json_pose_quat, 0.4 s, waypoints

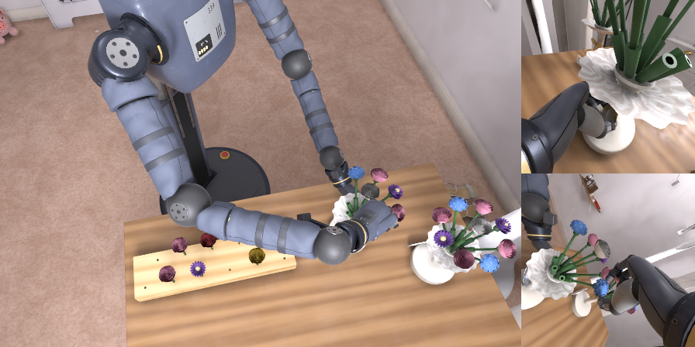R 687 -119 271, 40 31 -86, 2 94 35, 24, tips 14 19 124, 16 71 125, 7 45 63, -10 43 56, -22 42 51. L 632 -56 42, 23 -73 -64, -95 -31 0, 9, tips 14 -28 124, 16 -60 125, 7 -46 62, -10 -43 56, -22 -42 51. Base. Camera 641 -549 1095, -28 42 -86, 84 55 -1
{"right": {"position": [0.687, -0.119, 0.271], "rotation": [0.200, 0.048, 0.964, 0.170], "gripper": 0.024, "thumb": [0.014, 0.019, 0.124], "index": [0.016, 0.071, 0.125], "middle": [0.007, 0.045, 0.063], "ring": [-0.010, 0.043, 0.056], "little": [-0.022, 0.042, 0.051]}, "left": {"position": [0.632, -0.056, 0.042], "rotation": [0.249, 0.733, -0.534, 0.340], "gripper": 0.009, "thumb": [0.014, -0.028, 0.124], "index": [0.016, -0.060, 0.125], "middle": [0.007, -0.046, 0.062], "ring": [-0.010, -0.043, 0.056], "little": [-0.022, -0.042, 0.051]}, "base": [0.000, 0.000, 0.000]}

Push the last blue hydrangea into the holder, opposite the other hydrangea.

{"right": {"position": [0.689, -0.174, 0.319], "gripper": 0.037, "thumb": [0.015, 0.011, 0.124], "index": [0.015, 0.083, 0.125], "middle": [0.007, 0.044, 0.073], "ring": [-0.010, 0.041, 0.062], "little": [-0.021, 0.039, 0.057]}, "left": {"position": [0.632, -0.056, 0.043], "rotation": [0.251, 0.728, -0.540, 0.338], "gripper": 0.000, "thumb": [0.018, -0.047, 0.118], "index": [0.019, -0.041, 0.118], "ring": [-0.011, -0.043, 0.055], "little": [-0.021, -0.041, 0.052]}}
